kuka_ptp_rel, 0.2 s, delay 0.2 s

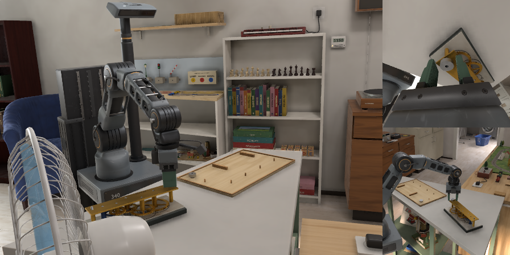R joints 2 29 85 0 67 118, 563 -21 93, -1 0 -100, 86 -50 -1, 41. Torso joints 360. Base. Camera 1493 -548 512, -81 54 -24, 56 83 -5

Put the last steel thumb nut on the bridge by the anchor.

PTP_REL {A1 -1.52, A2 -1.86, A3 -0.53, A4 -0.38, A5 -0.26, A6 -9.29}
